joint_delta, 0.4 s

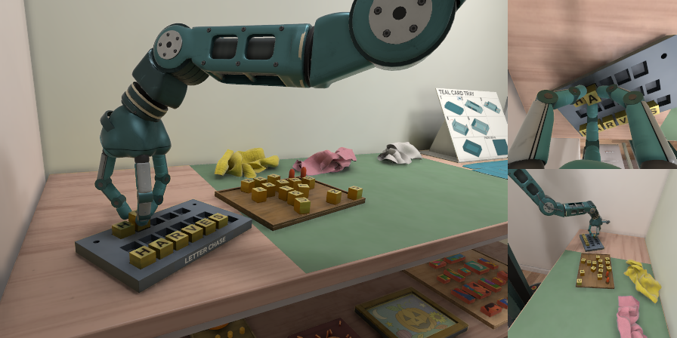R joints -20 25 65 17 -53 152, 543 194 46, 0 0 -100, -75 -67 0, 21, tips 0 -19 152, 14 8 152, -17 10 152. Torso joints 777. Camera 109 419 248, 64 -72 -26, -73 -68 6

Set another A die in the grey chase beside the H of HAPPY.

R500502478505520492485t499509496i493499497m511488493
